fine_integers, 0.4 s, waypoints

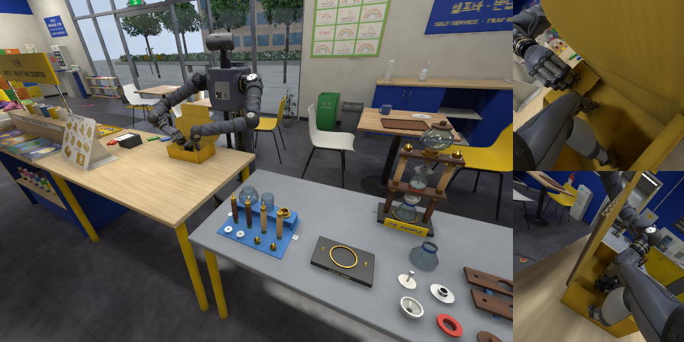R 444 -148 845, -12 21 -97, -10 97 22, 32, tips 15 23 124, 21 69 125, 4 72 125, -12 68 122, -28 70 109. L 466 -4 796, -7 -3 -100, 24 97 -4, 96, tips 15 11 123, 20 -98 127, 4 -102 125, -13 -102 121, -28 -100 104. Base. Camera 1359 948 1394, -75 -42 -51, -47 88 -4
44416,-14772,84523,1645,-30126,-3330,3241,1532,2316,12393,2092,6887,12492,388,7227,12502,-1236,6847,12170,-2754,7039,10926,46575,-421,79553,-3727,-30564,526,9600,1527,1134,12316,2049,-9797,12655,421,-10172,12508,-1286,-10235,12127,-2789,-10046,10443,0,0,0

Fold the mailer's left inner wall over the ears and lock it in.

44618,-14912,83023,1575,-28475,32,1174,1535,2900,12309,2097,6417,12454,388,6814,12501,-1236,6708,12170,-2759,6605,10927,46523,-190,78402,-3706,-30409,542,9341,1543,775,12424,2065,-10045,12587,361,-10105,12568,-1280,-10212,12135,-2805,-10179,10409,-1,0,-2
